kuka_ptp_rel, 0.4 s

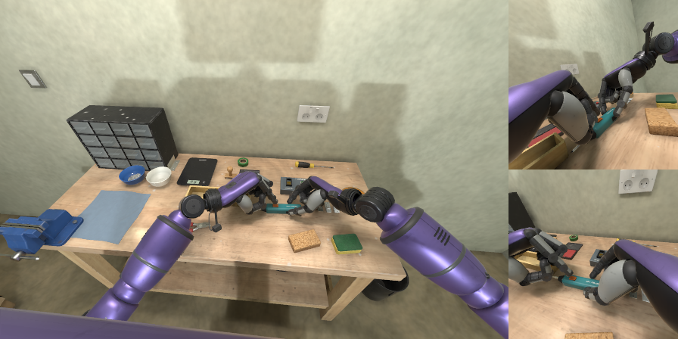R joints 23 38 -39 114 40 -51 59, 705 -108 44, -3 64 -77, 100 5 0, 15, tips 26 53 217, 27 112 219, 10 76 129, -17 71 114, -37 69 103. L joints 10 14 -23 106 66 -41 -22, 701 -21 74, 17 -71 -68, -67 42 -61, 0, tips 36 -78 140, 30 -84 218, 11 -76 130, -18 -70 116, -39 -68 105. Torso joints 586. Camera 141 7 752, 74 7 -67, 9 -100 0

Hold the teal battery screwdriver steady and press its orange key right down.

R: GRIP(0.0)
R: SET_thumb({thumb_x 1.8, thumb_y 15.7, thumb_z -5.6})
R: SET_index({index_x 2.9, index_y -14.7, index_z -5.9})
R: SET_middle({middle_x 0.7, middle_y -0.4, middle_z -6.4})
R: SET_ring({ring_x 0.2, ring_y 0.1, ring_z -5.1})
R: SET_little({little_x 1.3, little_y 1.1, little_z -4.9})
L: PTP_REL {A1 -0.16, A2 -0.14, A3 -0.32, A4 -1.02, A5 0.77, A6 0.72, A7 -1.38}
